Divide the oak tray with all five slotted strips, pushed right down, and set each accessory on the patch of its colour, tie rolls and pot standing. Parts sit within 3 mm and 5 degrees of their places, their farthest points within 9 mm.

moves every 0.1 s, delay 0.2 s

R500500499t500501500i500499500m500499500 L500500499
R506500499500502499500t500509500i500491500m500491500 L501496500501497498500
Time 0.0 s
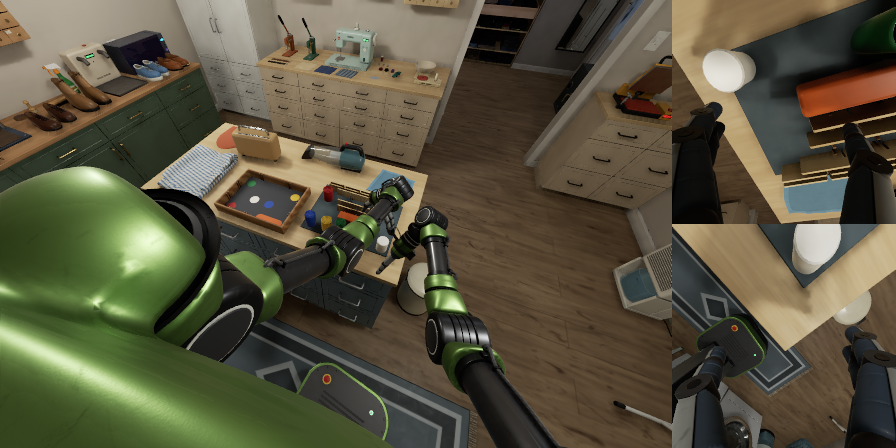C553 R555694360494600508584500555126t500425646i512574647m488574647e562631280 L543694411504600501428502570126t500575645i512426647m488426647e502626329 E532553

R515500498500505498500t500512500i500488500m500488500 L504489502502493494500
R529499497500510496500t500511499i500489499m500489499 L506483504503487488500
R542498496500514494500t500510499i500490499m500490499 L507478507505481482500
R553497494500518492500t500511500i500489500m500489500 L504478510506476478500
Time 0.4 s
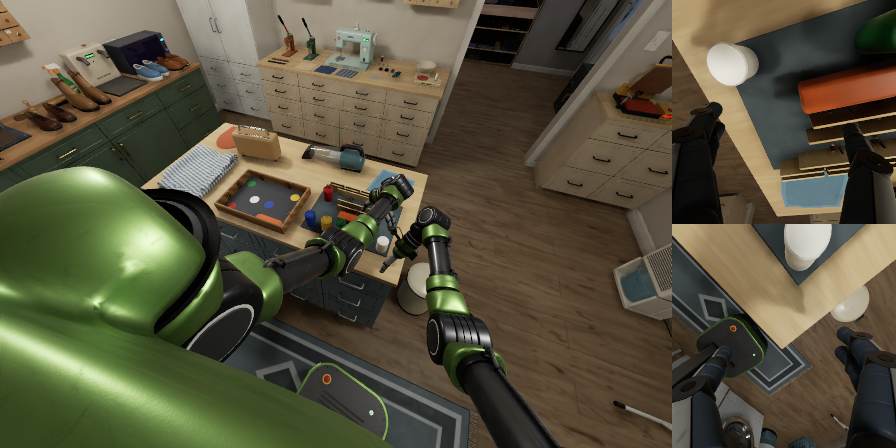C553 R559694360496600508586499552111t500435646i512563647m488563647e563631279 L544692412508600503425504566126t500575645i512426647m488426647e502626329 E532553

R560497491500521491500t500512500i500488500m500488500 L499480512506473476500
R564495488500523490500t500512500i500488500m500488500 L493482514505471475500
R564494486500524491500t500512500i500488500m500488500 L489485514505470475500
R564494482500524491500t500512500i500488500m500488500 L485486515505469475500
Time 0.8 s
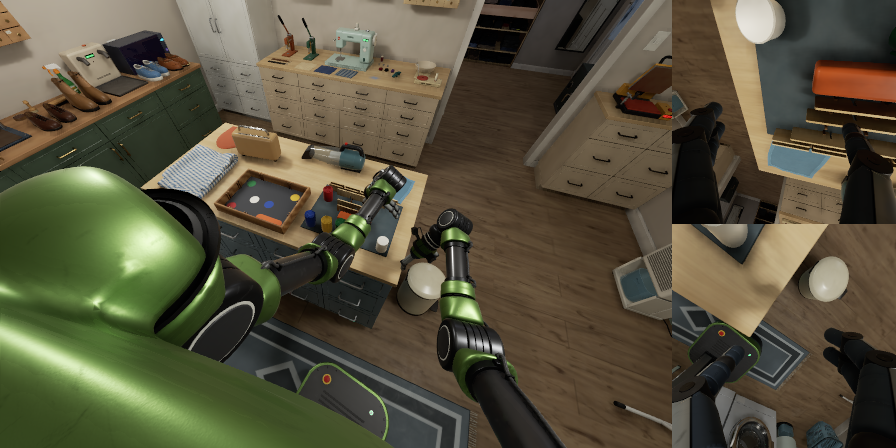C553 R578693358508599507595491531084t500449645i512550647m488550647e568633276 L546684416532593516412523542126t500575645i512426647m488426647e496630327 E532553

R563493480500524491500t500512500i500488500m500488500 L481486514504469476500
R562492476500524491500t500512500i500488500m500488500 L477486513503468476500
R560492473500525492500t500512500i500488500m500488500 L474487512502468477500
R559491470500526492500t500512500i500488500m500488500 L470489511502468477500
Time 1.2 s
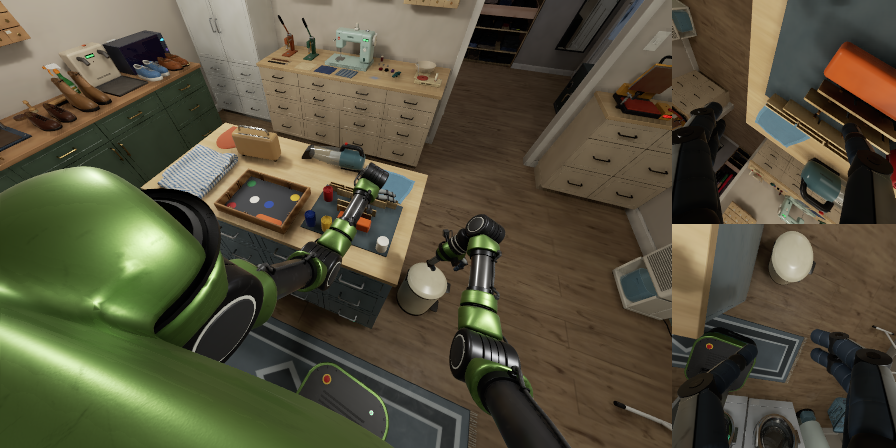C553 R602691352520598503598480501055t500463646i512535647m488535647e575635271 L541678423548579538413549509126t500575645i512426647m488426647e489636324 E532553

R558491468500526492500t500512500i500488500m500488500 L467489510501468477500
R556491465501526492500t500509500 L464490508500468477500
R554490462501526492500t500508497i500494498m500494498 L462490506500467478500
R552489460501527493500t500504500i500496500m500496500 L459492503499467478500
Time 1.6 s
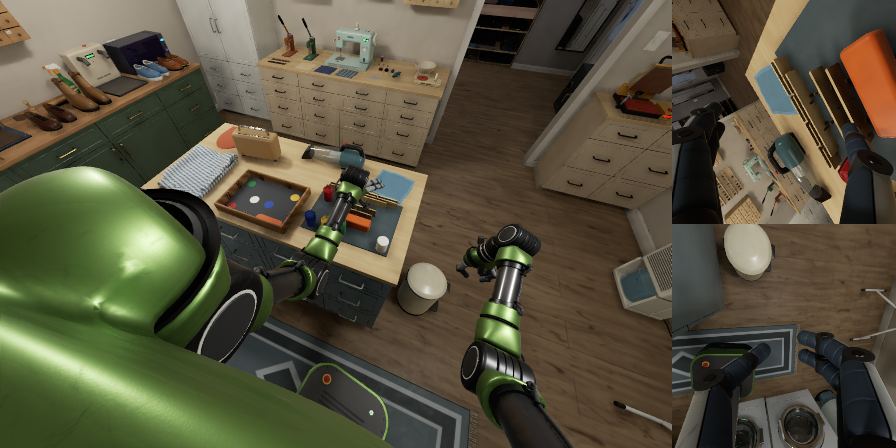C553 R624687342529596495591471470026t500478646i512521647m488521647e581638265 L530674427549563560434572478126t500575645i512426647m488426647e481641320 E532553

R550488457501527493500t500506498i500495499m500495499 L458493501498467478500
R548488455501527493500t500514494i500489496m500489496 L456495498497468478500
R546488453501527493500t500502500i500498500m500498500 L455496495497468478500
R543488450502528493500t500506498i500494498m500494498 L455498491496467478500
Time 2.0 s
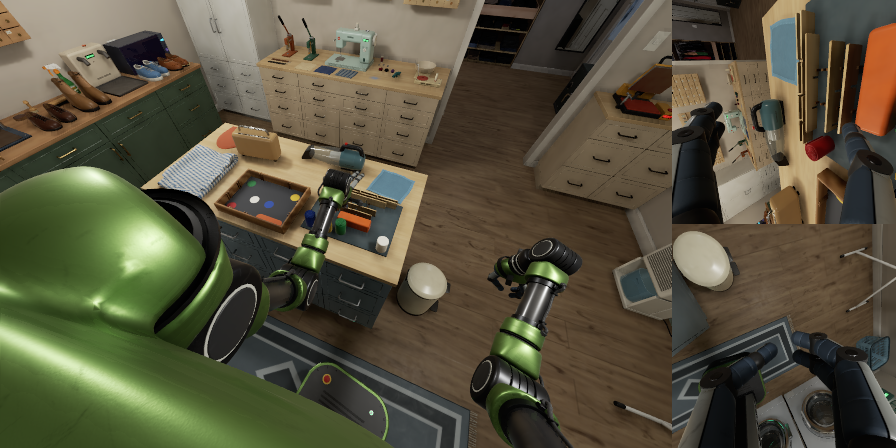C553 R643683328534593485573465441012t500486644i512515646m488515646e585640258 L515670429537552577470585456126t500575645i512426647m488426647e474646314 E532553

R541487449502528493500t500493503i500504502m500504502 L455499488495467478500
R538487446503529493500t500494503i500504502m500504502 L456499485494468478500
R536486445503529494500t500493503 L456500482493469477500
R533485443503529493500i500502501m500502501 L458501478493469477500
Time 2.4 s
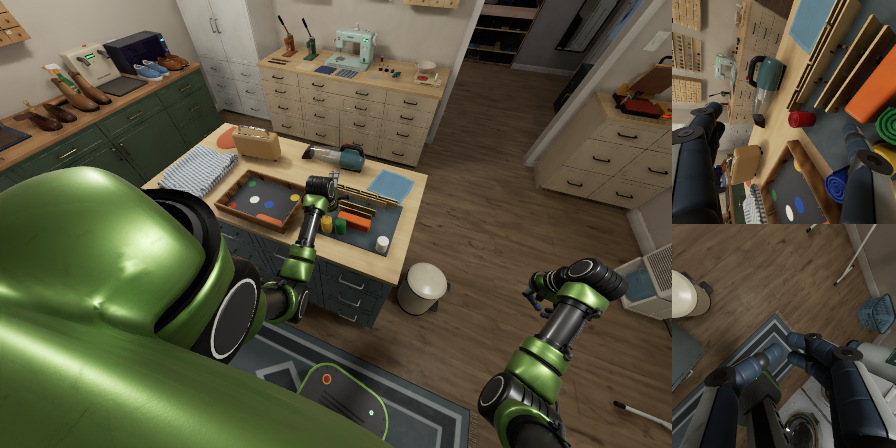C553 R659678310534591476545462419006t500489643i512512645m488512645e588643251 L498669426517549585515585449126t500575645i512426647m488426647e468650307 E532553

R530485441503529493500 L460502475492469477500
R527485440504530493500 L463503472491469477500
R524485438505530493500 L466503469490470476500
R521485438505530493500 L469503467489470476500
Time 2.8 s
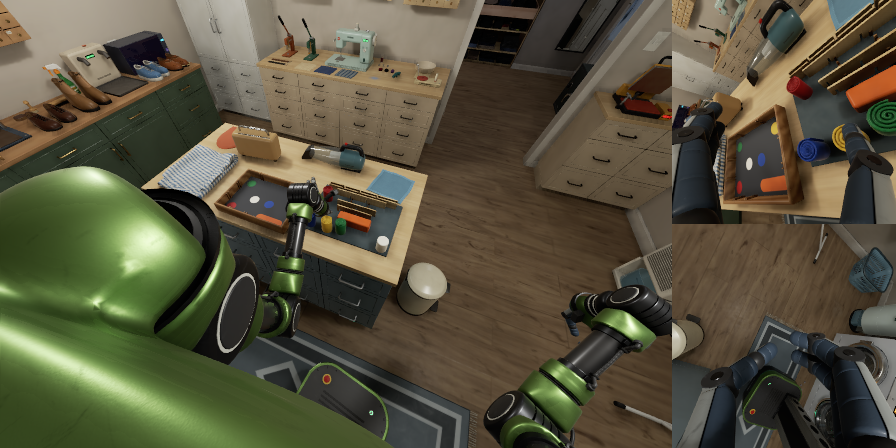C553 R671672289531590468509463407014t500484645i512515646m488515646e589645243 L483669419498555584557569455126t500575645i512426647m488426647e464652298 E532553

R518484437505530492500 L472502464489471476500
R514484436505530492500 L476502462488471475500
R511483436506530491500 L480502460488472475500
R508483438506529492500 L484501459487474475500
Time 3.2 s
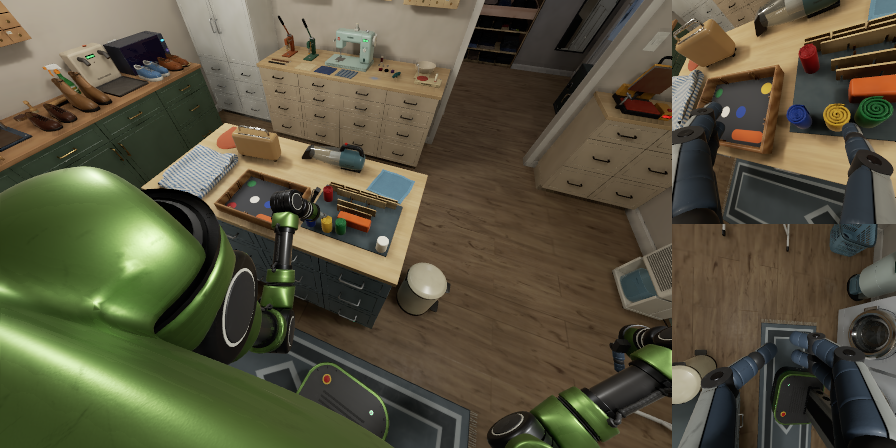C553 R679667267525590463471471409014t500484645i512515646m488515646e589647236 L472670406488568572587542475126t500575645i512426647m488426647e461654290 E532553

R505484443506527492500 L488499460487476476500
R503487452505523493500 L493498465489480479500
R501491464504517494500 L496499473491485484500
R500494477502511496500 L498500483494491490500
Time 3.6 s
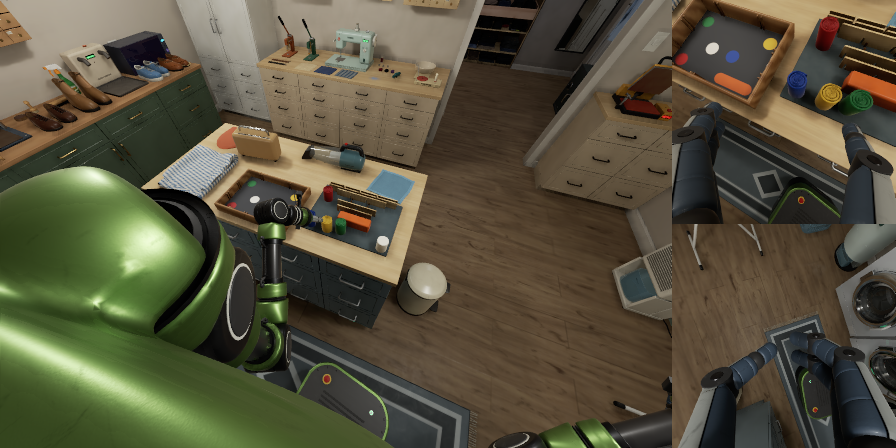C553 R682660245521591463438483423014t500484645i512515646m488515646e588649229 L467670392490582557599510502126t500575645i512426647m488426647e460655280 E532553

hold
L499501498499498499500
hold
hold
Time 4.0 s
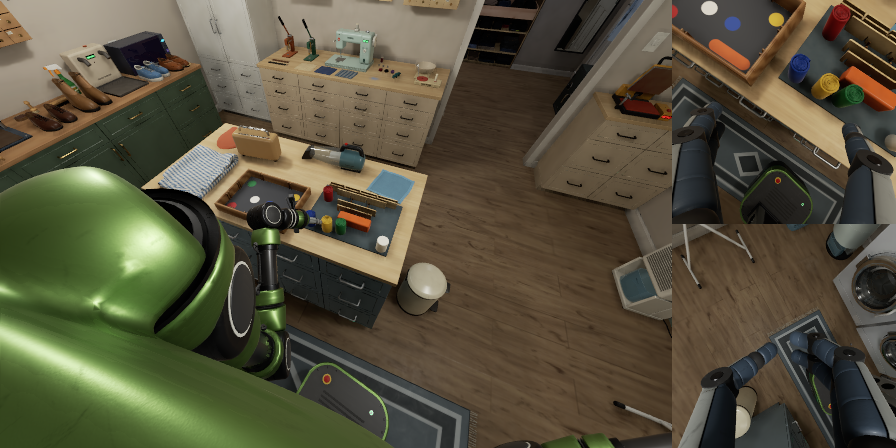C553 R683658238520591463428488432014t500484645i512515646m488515646e587649226 L466670386495586550599499513126t500575645i512426647m488426647e461655276 E532553

hold
hold
R499501498 L499501499
R498501498 L498502498
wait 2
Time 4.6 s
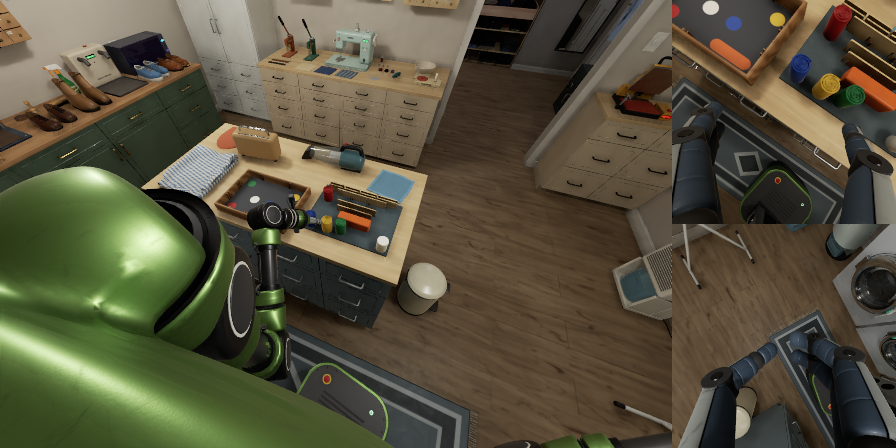C553 R683658238520591463428488432014t500484645i512515646m488515646e587649226 L466670386494586550599499513126t500575645i512426647m488426647e461655276 E532553

hold
R499501499
R499506499e503505501 L499507500e500506503
R499515499e503514501 L499515500e500515503
R499524500e502522501 L499524500e500522502
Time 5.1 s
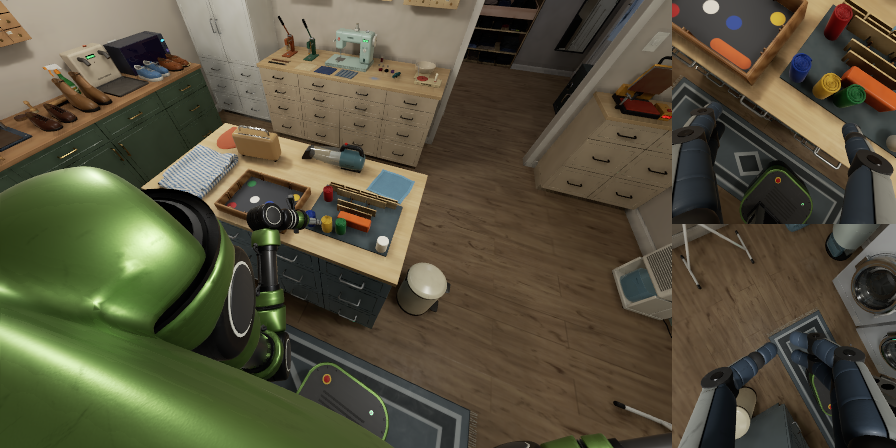C553 R683659237520591463428488432014t500484645i512515646m488515646e586650226 L466670385494586550599499513126t500575645i512426647m488426647e461655275 E532553

R499528500e502524501 L500528499e500525501
R499527500e502524501 L500527499e500525501
R499522499e504522501 L499522499e500524503
Re504514501 Le500516504
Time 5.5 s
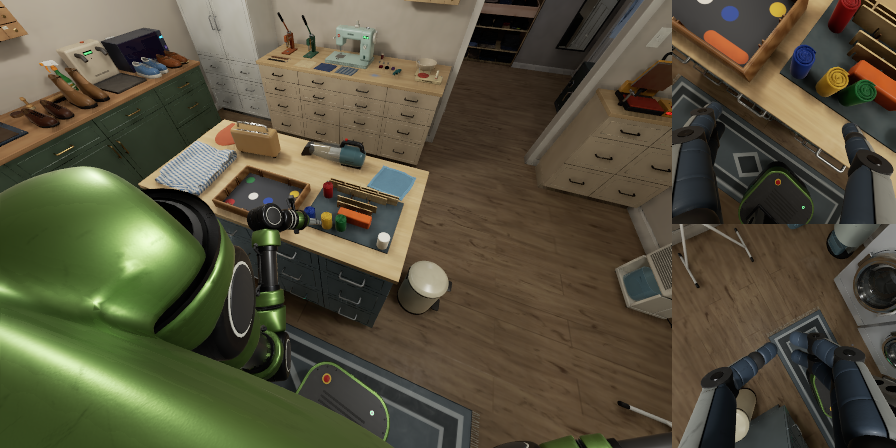C553 R683659237520591463428488432014t500484645i512515646m488515646e586649226 L466671385494586550599499513126t500575645i512426647m488426647e461654275 E532553

L499505500
hold
hold
hold
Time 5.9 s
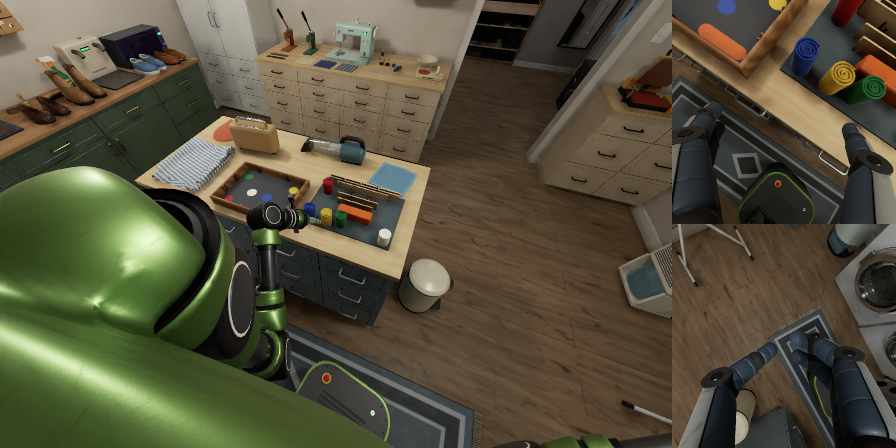C553 R683658237520591463428488432014t500484645i512515646m488515646e586650226 L466670386494586550599499513126t500575645i512426647m488426647e461655275 E532553

hold
B501503501
B503509504
B506516506
B509522509
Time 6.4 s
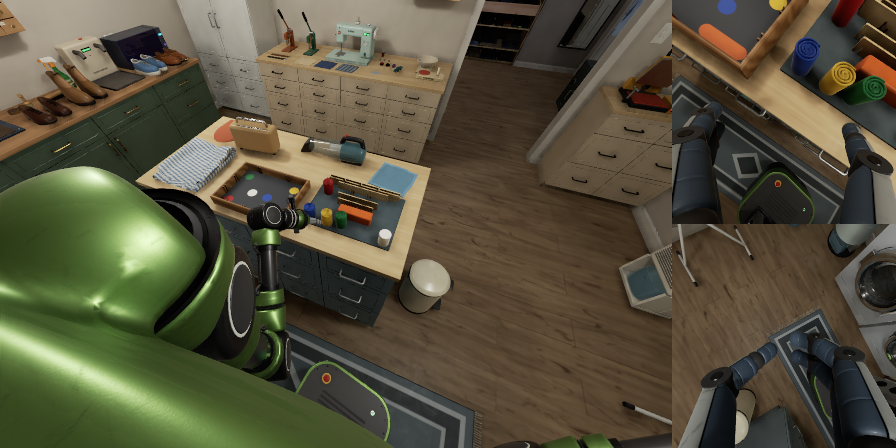C553 R682659238520591463428488432014t500484645i512515646m488515646e586650226 L466670386494586550599499513126t500575645i512426647m488426647e460655276 E532553

B511528512
B512535514
B514541516
B517545518
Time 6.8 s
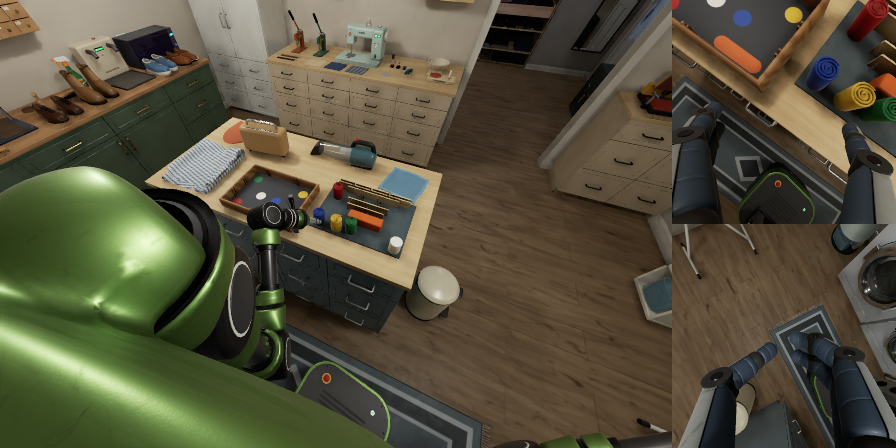C553 R682658238520591463428488432014t500484645i512515646m488515646e587650225 L466670386494586550599499513126t500575645i512426647m488426647e462655275 E532553

B518550520
B519554522
B520558524
B522561525
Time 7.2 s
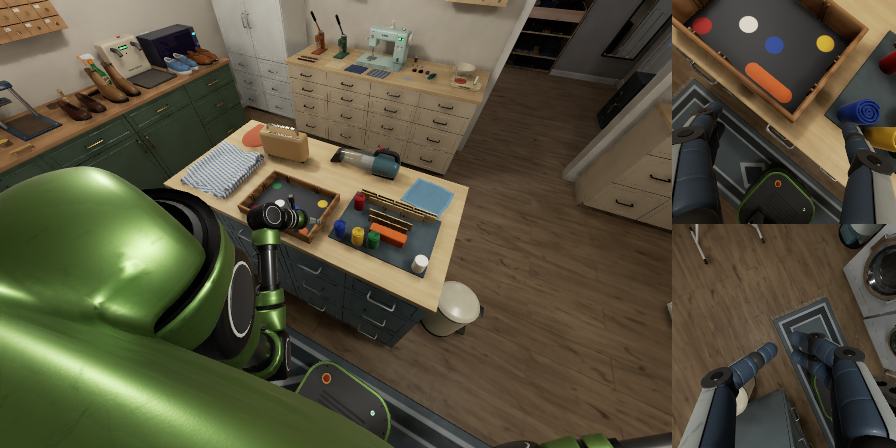C553 R682659238520591463428488432014t500484645i512515646m488515646e588650223 L466670386494586550599499513126t500575645i512426647m488426647e462655274 E532553

B523564526
B523566527
B523567527
L498501499 B524567527
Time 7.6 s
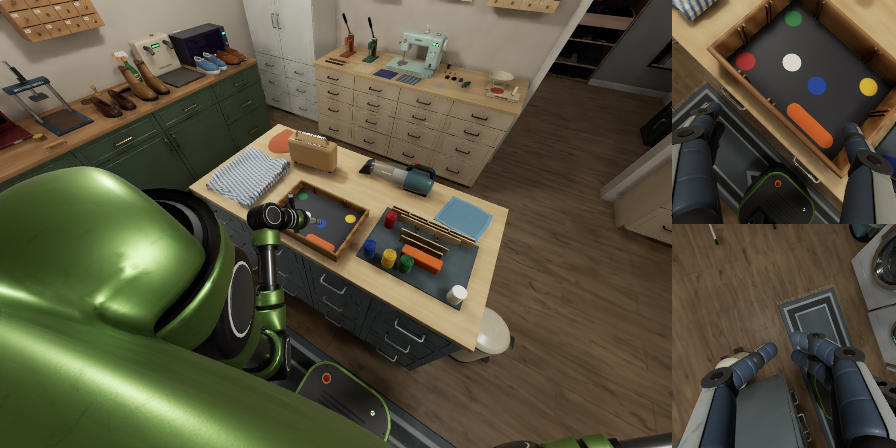C553 R682658237520591463428488432014t500484645i512515646m488515646e588650222 L466670386494586550599499513126t500575645i512426647m488426647e463655273 E532553

B524567527
B523566527
B522565526
B522562525
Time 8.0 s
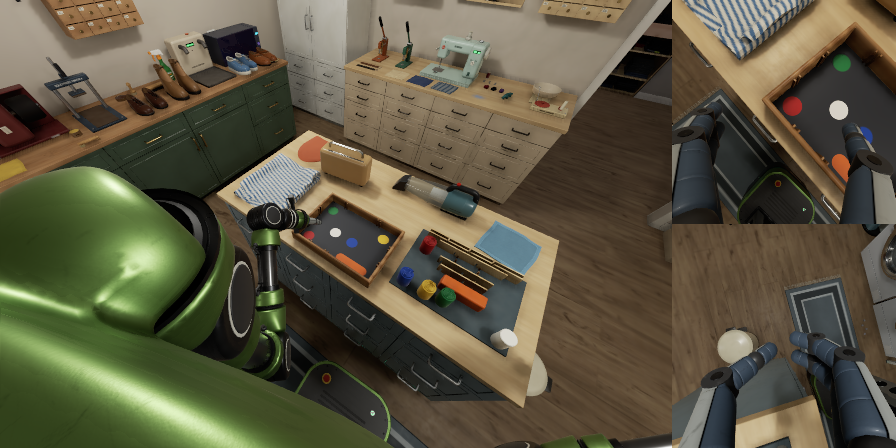C553 R682658237520591463428488432014t500484645i512515646m488515646e589650222 L466670385494586550599499513126t500575645i512426647m488426647e463655272 E532553

B521559524
B520556523
B519552522
B517547519
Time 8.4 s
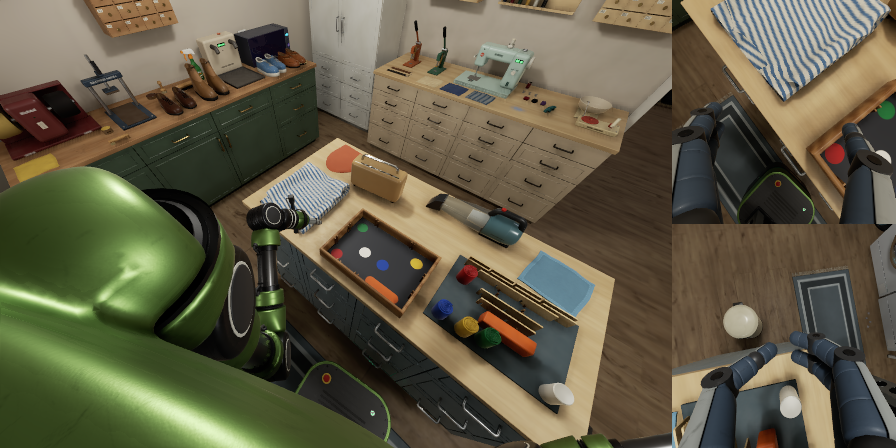C553 R683658237520591462428488432014t500484645i512515646m488515646e589650222 L466670385494586550599499513126t500575645i512426647m488426647e463655272 E532553

B515542517
B513537515
B511530513
B509524510
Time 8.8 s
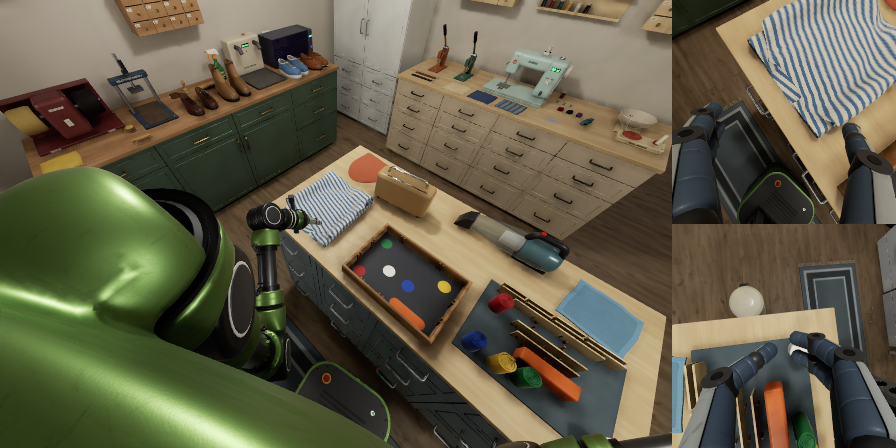C553 R683658237520590462428488432014t500484645i512515646m488515646e588650223 L466670385494586550599499513126t500575645i512426647m488426647e463655273 E532553

B507518507
B504512504
hold
hold
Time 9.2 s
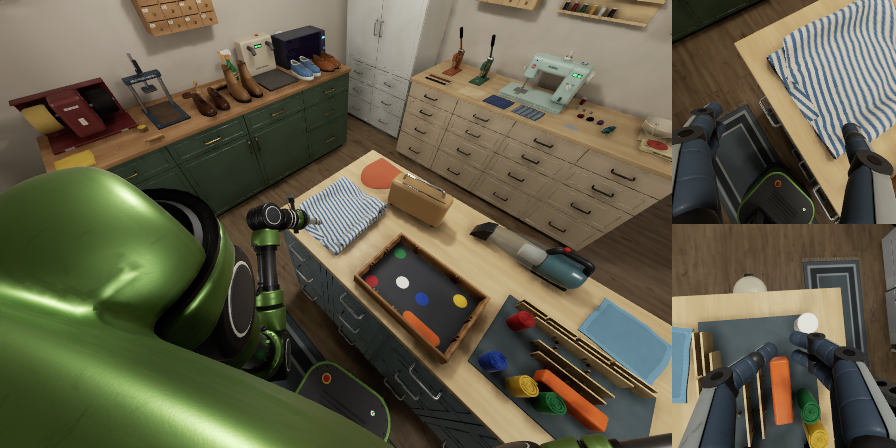C553 R682658237520590462428488432014t500484645i512515646m488515646e587650224 L466670385494586550599499513126t500575645i512426647m488426647e461655274 E532553

hold
hold
hold
hold
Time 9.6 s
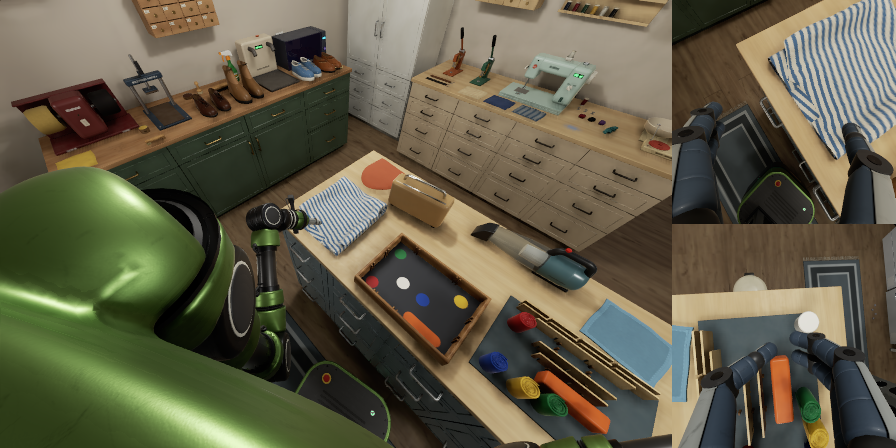C553 R682659237520591463428488432014t500484645i512515646m488515646e585650226 L465670385494586550599499513126t500575645i512426647m488426647e460655275 E532553

hold
hold
hold
E499500
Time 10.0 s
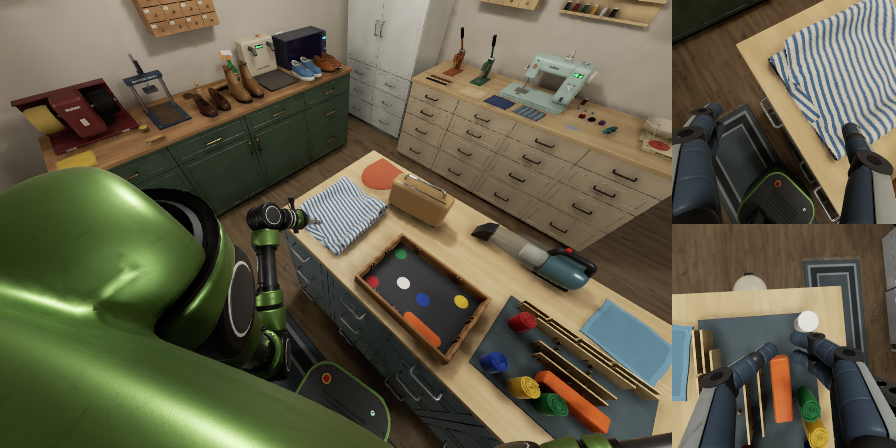C553 R682658237520591463428488432014t500484645i512515646m488515646e586650226 L466670385494586550599499513126t500575645i512426647m488426647e460655275 E532553

E486502
E461504
E428508
E396511
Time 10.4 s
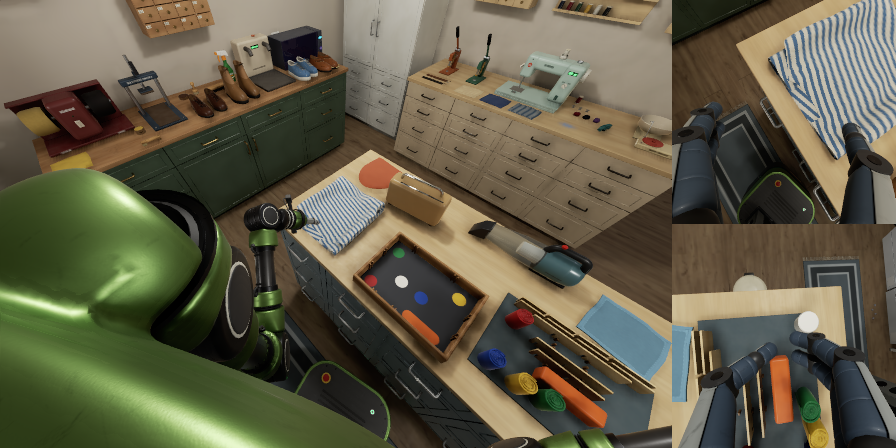C553 R682658243521591463430488430014t500484645i512515646m488515646e586650229 L461670384492586550599499516126t500575645i512426647m488426647e459655274 E530553

E372514
E358516
E356516
E366515
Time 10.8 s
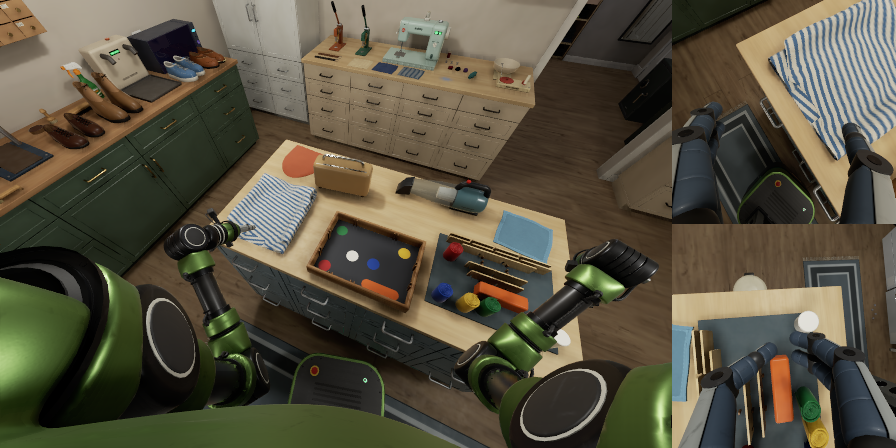C556 R662658321535591476468488406014t500484645i512515646m488515646e581649267 L401669353471586542582499558126t500575645i512426647m488426647e447655252 E505556

E387513
E419509
E454505
hold
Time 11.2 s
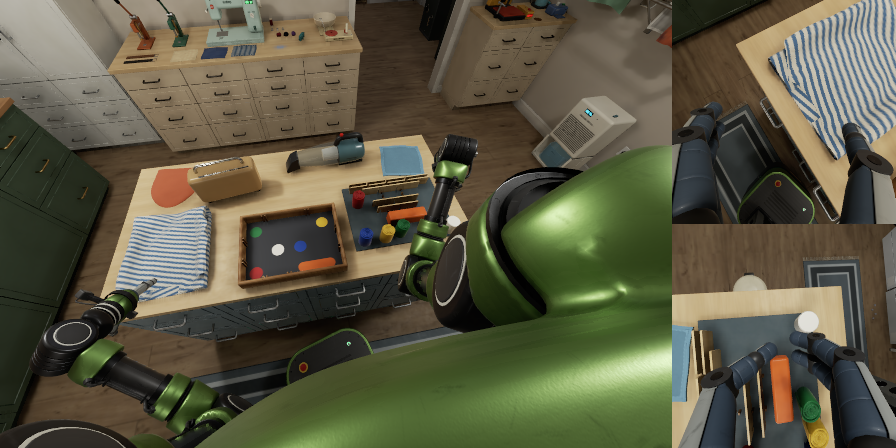C559 R592657395542591498523488403014t500484645i512515646m488515646e553648306 L355669282453586520538499592126t500575645i512426647m488426647e447654222 E472560

hold
hold
hold
hold
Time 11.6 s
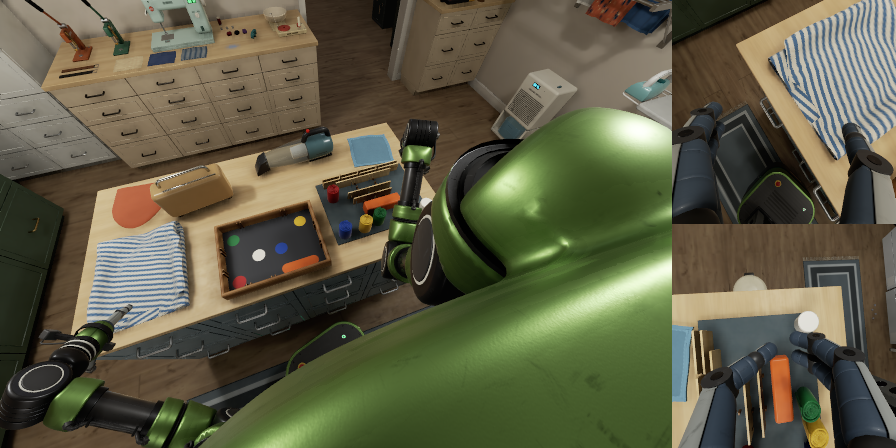C560 R574657404542591503533488407014t500484645i512515646m488515646e545648311 L351668266452586515528499596126t500575645i512426647m488426647e449654216 E466560

hold
R501500509
R502500522
R503499539
R503500552
R504500561
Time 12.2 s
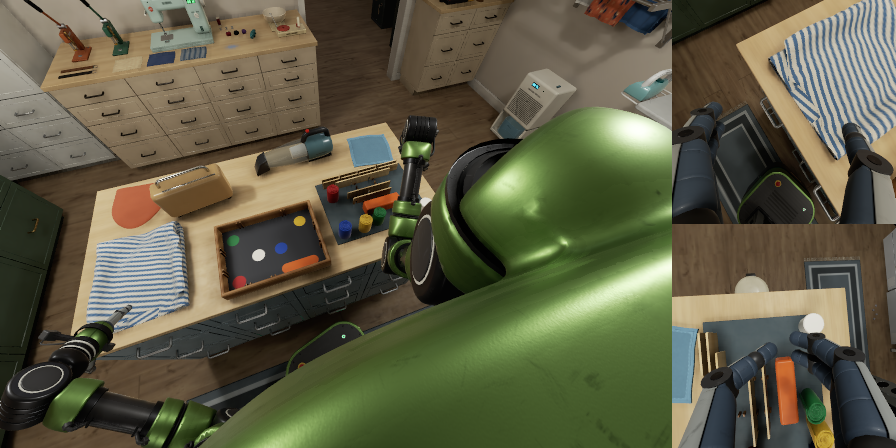C560 R575657409542591503533488407014t500484645i512515646m488515646e546647314 L351668266452586515528499596126t500575645i512426647m488426647e449654217 E466560

R504502564
R504510561
R503520556
R502535547
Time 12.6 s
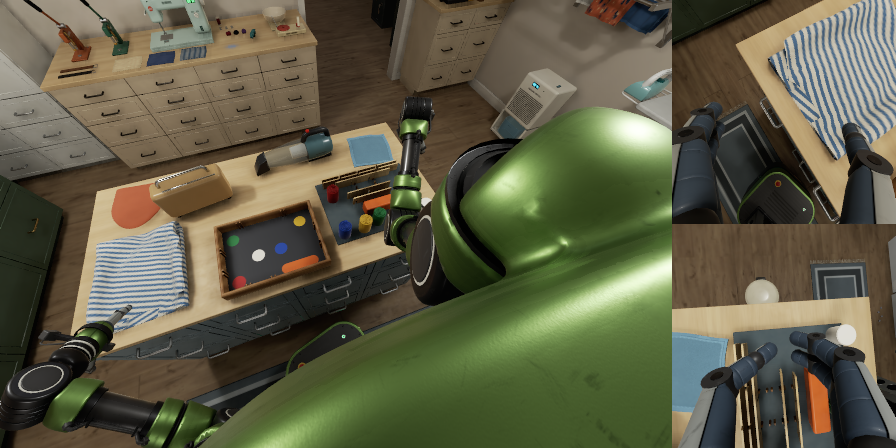C560 R576657431542591502533487407014t500484645i512515646m488515646e547638331 L351668266452586515528499596126t500575645i512426647m488426647e449654216 E466560

R501547537
R501556524
R500557513
R500549505
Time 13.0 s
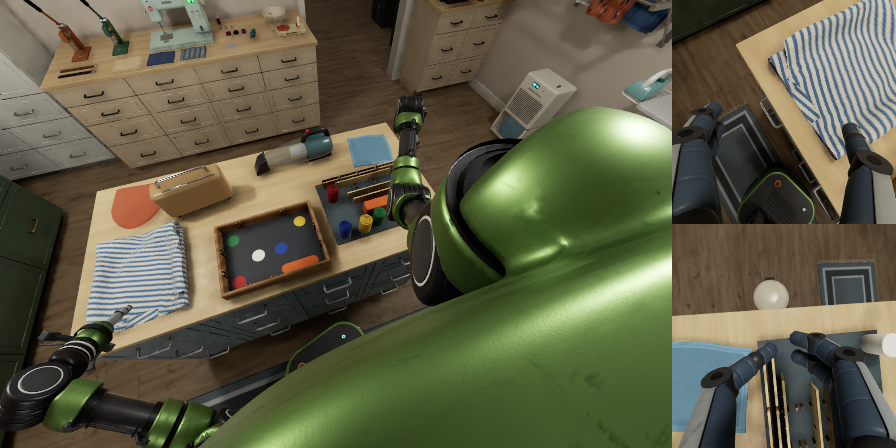C560 R577671448542591502533487407014t500484645i512515646m488515646e548628343 L351668266452586515528499596126t500575645i512426647m488426647e449654216 E466560

R500537500
R500521499
hold
hold
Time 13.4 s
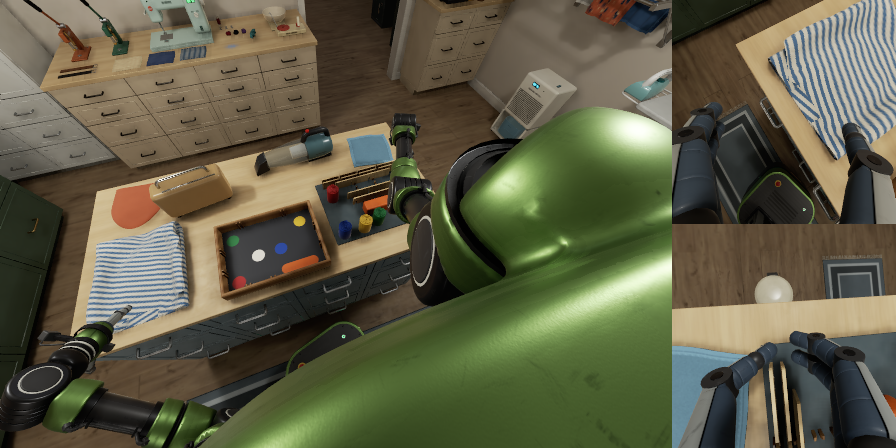C560 R577687451542591502533487407014t500484645i512515646m488515646e549624347 L351668266452586515528499596126t500575645i512426647m488426647e449654216 E466560

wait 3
R499500498
R499499498
hold
hold
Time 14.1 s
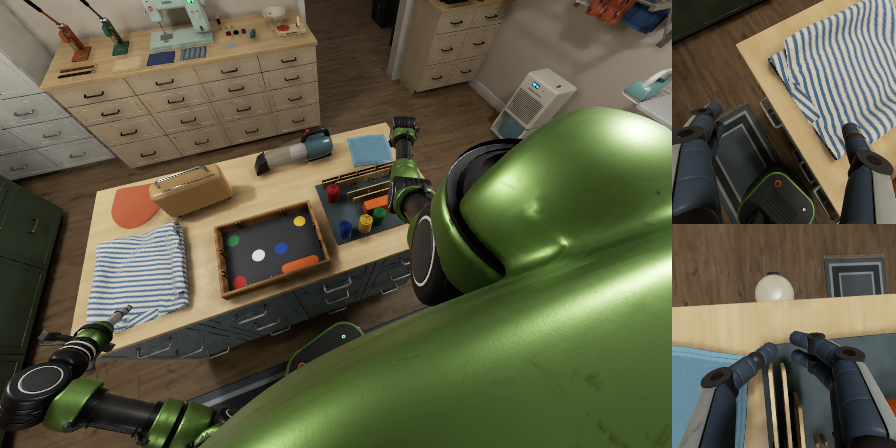C560 R577688451542591503533488407014t500484645i512515646m488515646e549624347 L351668266452586515528499596126t500575645i512426647m488426647e449654216 E466560

hold
R499504498
R499508498
R498513498
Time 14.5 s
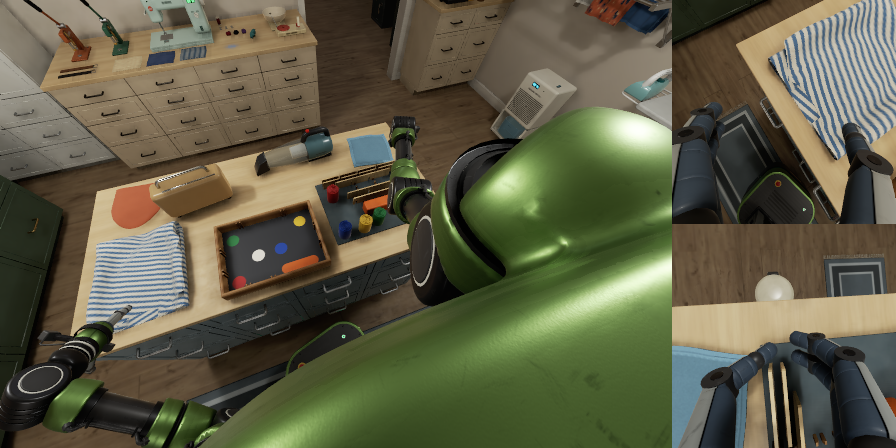C560 R577688451542591503533488407014t500484645i512515646m488515646e549624347 L351668266452586515528499596126t500575645i512426647m488426647e449654216 E466560

R498515497
R496516496
R494514495
R491510495
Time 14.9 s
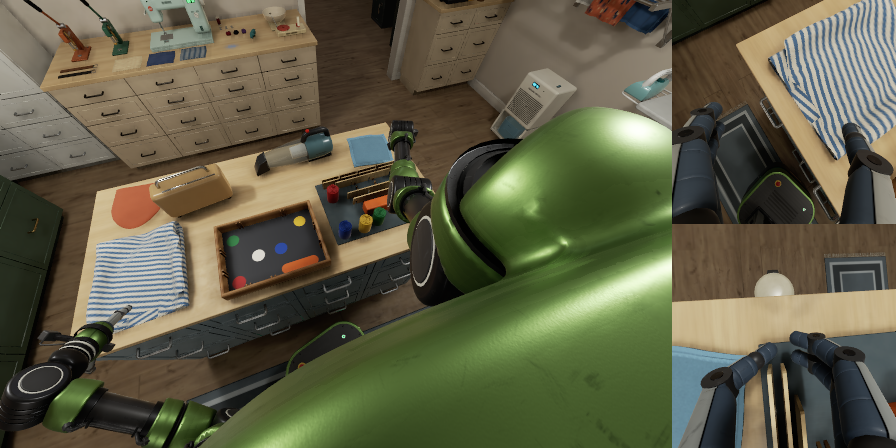C560 R576693450542591503533488407014t500484645i512515646m488515646e548624347 L351668266452586515528499596126t500575645i512426647m488426647e449654216 E466560

R489507494
R487503494
R485501494
R484500494
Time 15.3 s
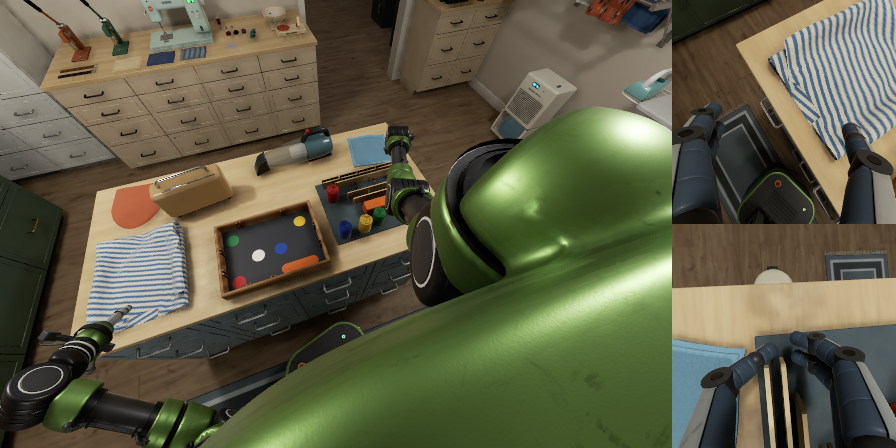C560 R573697449542591503533488407014t500484645i512515646m488515646e547625346 L351668266452586515528499596126t500575645i512426647m488426647e449654216 E466560

R484500493
R487499495
R489500495
R492500497
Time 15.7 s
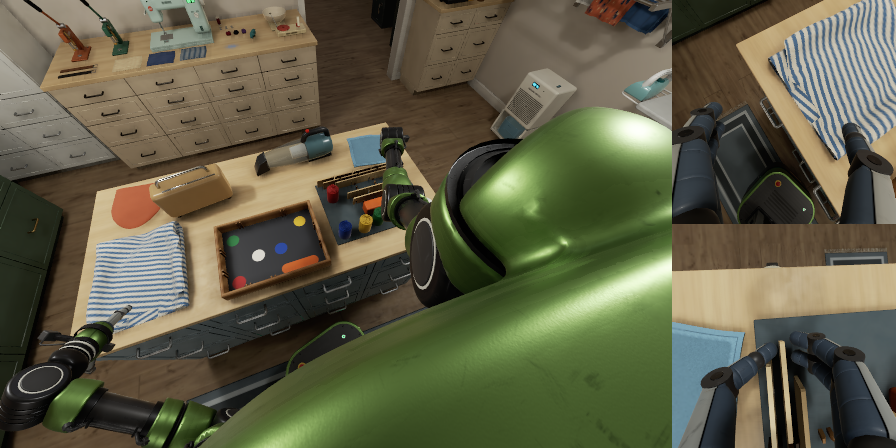C560 R567697447542591503533488407014t500484645i512515646m488515646e545628344 L351668266452586515528499596126t500575645i512426647m488426647e449654216 E466560

R495500498
hold
hold
hold
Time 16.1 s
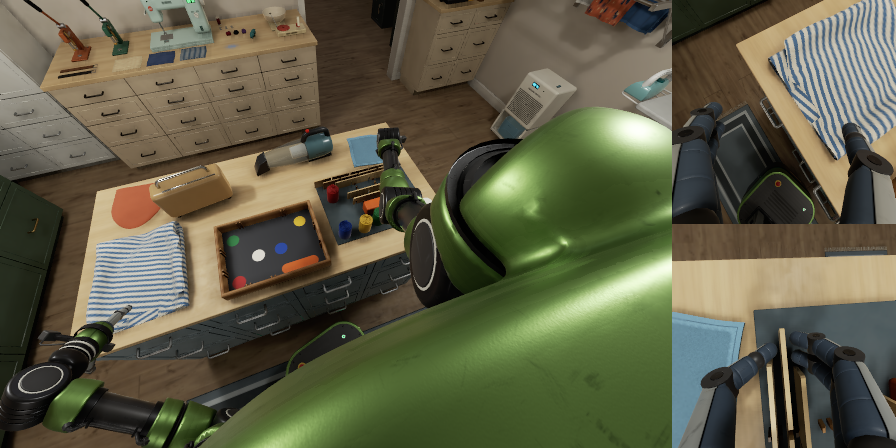C560 R565697446542591503533488407014t500484645i512515646m488515646e543629343 L351668266451586515528499596126t500575645i512426647m488426647e450654216 E466560

Rt500504500i500495500m500495500
hold
Rt500505500i500495500m500495500
R499500498t500505500i500495500m500495500
Rt500505500i500495500m500495500
Rt500499500i500499500m500495500
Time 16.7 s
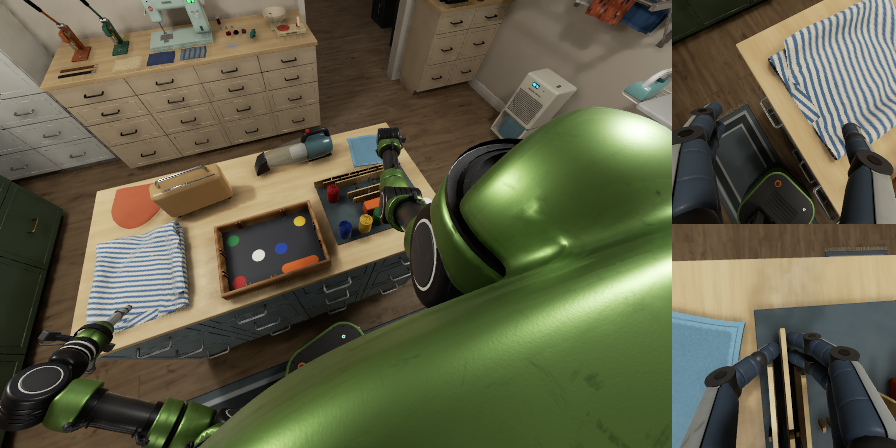C560 R565697446542591503533488407006t500487645i512510647m488510647e543629343 L351668266452586515528499596126t500575645i512426647m488426647e450654216 E466560

Rt500506497i500495498m500496498
Rt500517491i500488494m500489494
R500500499t500526485i500481490m500483490
Rt500526484i500480489m500481489
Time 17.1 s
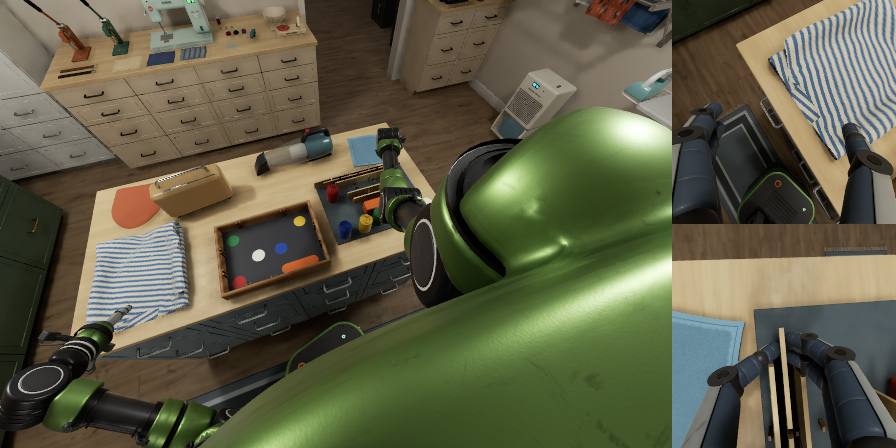C560 R565697446542591503533488407002t500489646i512508647m488507647e543629343 L351668266452586515528499596126t500575645i512426647m488426647e449654216 E466560

Rt500525485
Rt500520489i500484492m500485492
Rt500517492i500486494m500487494
hold
